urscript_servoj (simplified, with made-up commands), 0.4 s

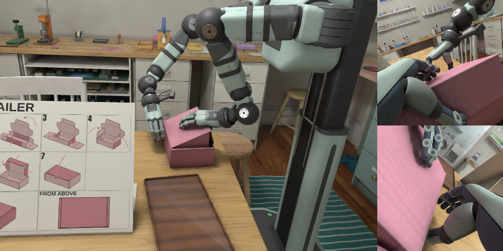R joints 82 2 17 52 -44 -37 -65, 479 16 785, -22 24 -95, 0 97 24, 52, tips 12 7 105, 18 72 105, 3 72 105, -11 72 102. L joints 91 -16 16 125 42 99 60, 363 28 832, 27 -59 -76, -95 -2 -32, 81, tips 13 8 102, 18 -89 104, 3 -90 105, -10 -90 103. Torso joints 765. Base. Camera 514 985 1271, -12 -90 -41, -99 10 6
right: servoj([1.4316, 0.0391, 0.2905, 0.9117, -0.7632, -0.6375, -1.1336])
right: rq_move(90)
right: set_thumb([0.012, 0.007, 0.105])
right: set_index([0.018, 0.072, 0.105])
right: set_middle([0.003, 0.072, 0.105])
right: set_ring([-0.011, 0.072, 0.102])
left: servoj([1.5936, -0.2738, 0.2868, 2.1847, 0.7376, 1.7282, 1.0401])
left: rq_move(0)
left: set_thumb([0.013, 0.008, 0.102])
left: set_index([0.018, -0.089, 0.104])
left: set_middle([0.003, -0.090, 0.105])
left: set_ring([-0.010, -0.090, 0.103])
set_torso([0.765])
set_base([0.000, 0.000, 0.0000])

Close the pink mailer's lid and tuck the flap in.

right: servoj([1.4521, 0.0386, 0.2736, 0.9613, -0.7640, -0.6005, -1.1415])
right: rq_move(89)
right: set_index([0.018, 0.071, 0.105])
right: set_middle([0.003, 0.071, 0.105])
right: set_ring([-0.011, 0.071, 0.102])
left: servoj([1.6336, -0.3155, 0.2783, 2.2048, 0.7878, 1.6722, 1.1621])
left: set_thumb([0.011, 0.006, 0.103])
left: set_index([0.018, -0.090, 0.104])
left: set_ring([-0.011, -0.082, 0.104])
set_base([0.000, 0.000, 0.0001])
